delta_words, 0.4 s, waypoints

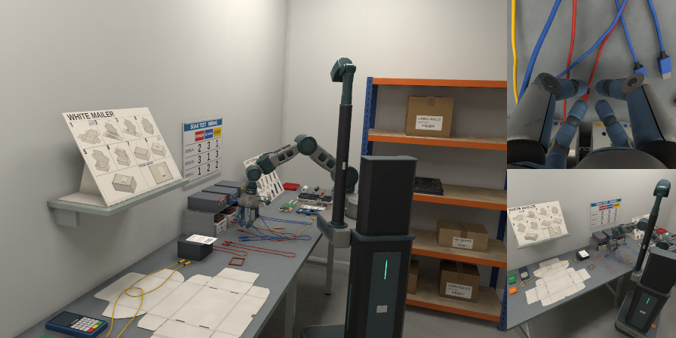R -18 681 2004, -11 99 3, -88 -9 -46, 22, tips 0 -21 157, 21 0 157, 0 21 157, -21 0 157. Base. Camera 731, 1 20 98, 100 -3 0

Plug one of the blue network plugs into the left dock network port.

R right 6 up 33 near 50 tipaway 1 ccw 16 tipleft 9t500500500i500500500m500500500r500500500 B500500500
